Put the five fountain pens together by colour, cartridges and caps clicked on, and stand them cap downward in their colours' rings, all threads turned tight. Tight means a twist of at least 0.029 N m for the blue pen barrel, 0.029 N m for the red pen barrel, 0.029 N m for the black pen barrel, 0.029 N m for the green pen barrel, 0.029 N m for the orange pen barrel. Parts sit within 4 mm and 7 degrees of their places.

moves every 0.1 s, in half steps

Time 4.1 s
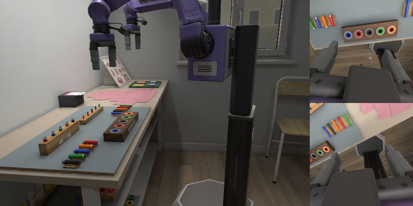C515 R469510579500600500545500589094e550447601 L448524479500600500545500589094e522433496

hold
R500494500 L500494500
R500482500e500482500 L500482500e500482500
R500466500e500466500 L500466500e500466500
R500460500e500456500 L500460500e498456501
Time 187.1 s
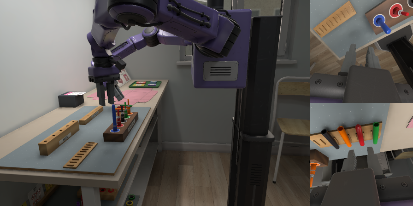C515 R451578558555583492514501599026e496494570 L455551442500600500571500570024e489477367

L502498499500442500500
R502510499502502499500
hold
R500500500
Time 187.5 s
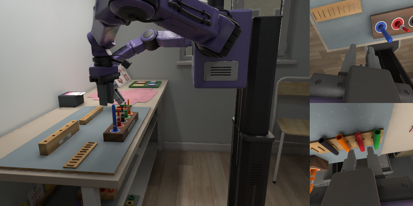C515 R452582558557582491515500599026e494497568 L455551442500600500551500586024e489475368

hold
R500500500499500503500
R500504500501498509500
R500510500502498513500
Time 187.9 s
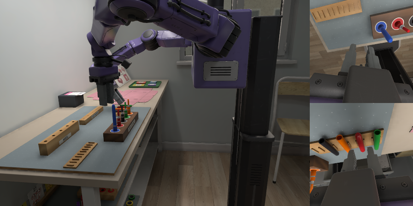C515 R452582558556582491515500599026e495497569 L455551442500600500551500586024e489476368

R500516500503498515500
R497522499502498513500
R500526500501498509500
R500524500
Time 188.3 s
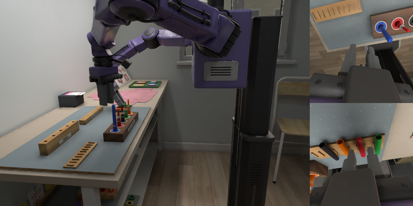C515 R451585558549587493514500599026e496495571 L455551442500600500551500586024e489476368

hold
R500508500
hold
hold
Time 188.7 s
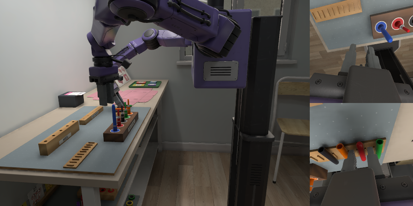C515 R452587558549587493514500599026e496496571 L455551442500600500551500586024e489476367

hold
R500500500500500500474
hold
hold
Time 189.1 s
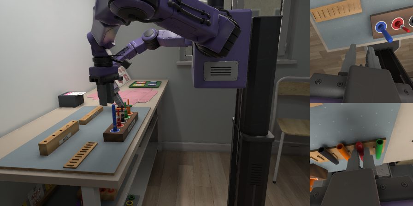C515 R452587558549587493514500599011e496496571 L455551442500600500551500586024e489476368

hold
R500492500
R500472500499498503500
R499448498501496509500
R497428495503490522500e532430541
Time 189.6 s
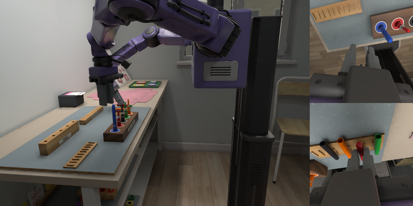C515 R451582558547588494513500599011e497493572 L455551442500600500551500586024e489476368

R497418485502484532500e549418552
R497418471502478539500e556418552
R499424455501476542500e556428545
R502434441500476543500
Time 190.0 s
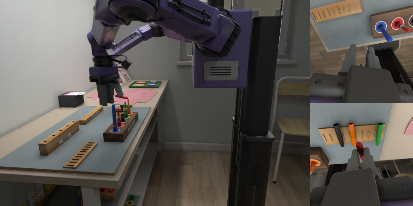C515 R451569553526597500501500600011e505480580 L455551442500600500551500586024e489475368

R504442430498478544500
R506452422497478543500
R506458412495478544500
R508464404493476543500e527474511
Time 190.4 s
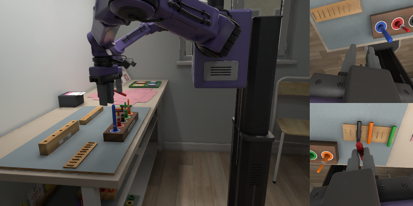C515 R452561540501600500488500599011e512471584 L455551442500600500551500586024e489476368

R511466397493476543500e522478507
R512470391491476544500e513484501
R513474389490476543500e503482493
R514476383487476542500e496484486
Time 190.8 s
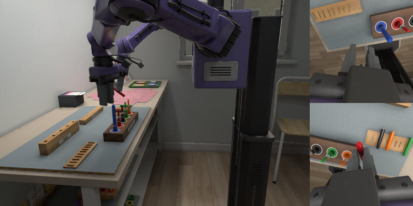C515 R454556522476597494474499597011e515468585 L455551442500600500551500586024e489476368

R514476380485476543500e488486482
R516478379484476542500e482492476
R514476380483476543500e476498475
R517478381482476541500e470506472
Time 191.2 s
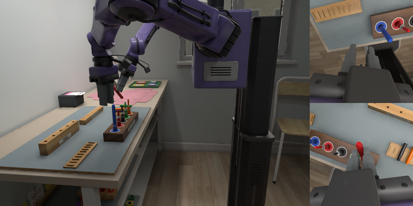C515 R456552502455587482461499592011e512466581 L455551442500600500551500586024e489476368

R515480382479476540500e463520469
R517482384479476540500e457536471
R515484385478478539500e453552476
R514490390476478540500e451568477
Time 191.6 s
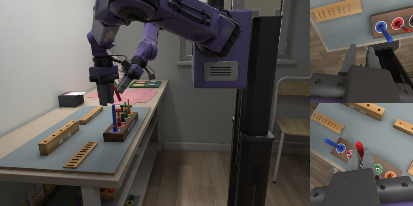C515 R459549482441572465449500586011e506470576 L455551442500600500551500586024e489476368

R512500406477480534500
R507518435480482528500
R506528465486488519500
R499526488
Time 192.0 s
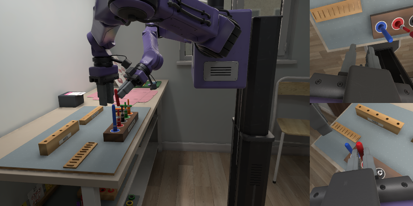C515 R461552471435559452441500581011e499481573 L455551441500600500551500586024e489476368

hold
R498506501
hold
hold
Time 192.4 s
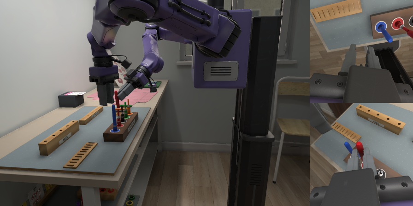C515 R460553471434558451441500581011e499485573 L455551441500600500551500586024e489476367

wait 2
R498506501
R496512501
R496524501
R497532502
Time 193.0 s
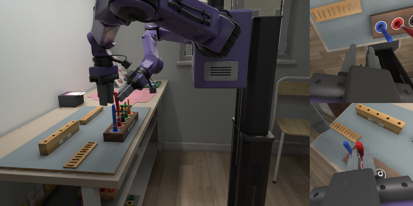C515 R460555471434558452441500581011e499486573 L455551441500600500551500586024e489476368

R501538502
R501538502
R502528499
hold
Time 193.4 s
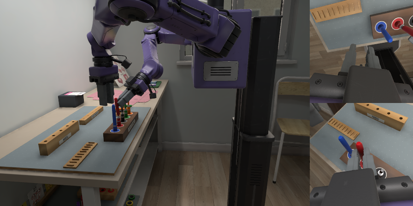C515 R460561472434558452441500581011e498491573 L455551442500600500551500586024e489476368

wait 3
R500500500
hold
R499502498
R500506500
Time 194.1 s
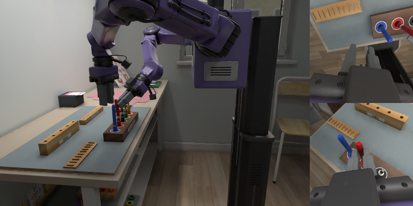C515 R460562471434558452441500581011e497491573 L455551442500600500551500586024e489476368

R500508500
R500508500
R500508500
hold
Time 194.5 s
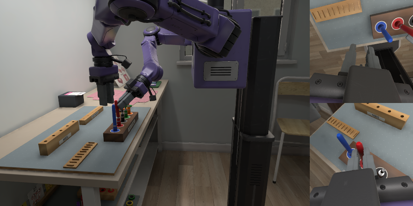C515 R460563471434558452441500581011e497492572 L455551442500600500551500586024e489476368

hold
hold
hold
R501500502500500500515
hold
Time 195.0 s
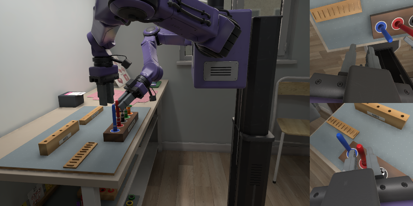C515 R460563471434558452441500581026e497492572 L455551442500600500551500586024e489476368

hold
hold
R502508499 L502498511500490500500
R501522497500504500500 L505498533500474500500
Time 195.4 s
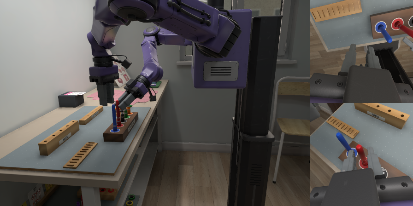C515 R460564471434558452441500581026e497493572 L455551442500600500549500587024e489475368

R499540498500508500500 L509494564500460500500
R497554499500512500500 L513492597500452500500e459466582
R498560501500512500500 L518490618500450500500e455464602
R500562500500512500500 L521492630502450499500e456466615
